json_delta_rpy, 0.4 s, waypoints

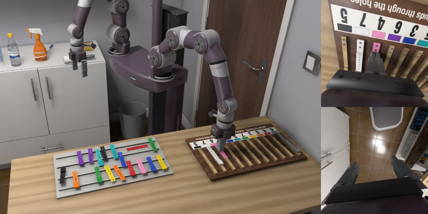R 308 -202 179, 1 -1 -100, 0 100 -1, 94. L 61 606 40, 0 1 -100, -93 37 0, 2. Base. Camera 1026 1266 950, -57 -63 -53, -76 65 3

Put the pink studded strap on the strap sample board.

{"right": {"position": {"x": -0.1, "y": -0.2, "z": -0.1}, "rotation": {"roll": 0.1, "pitch": 0.0, "yaw": 0.0}}, "left": {"position": {"x": -0.3, "y": 0.2, "z": -0.2}, "rotation": {"roll": -0.1, "pitch": 0.0, "yaw": 0.0}, "grip": 0.18}}
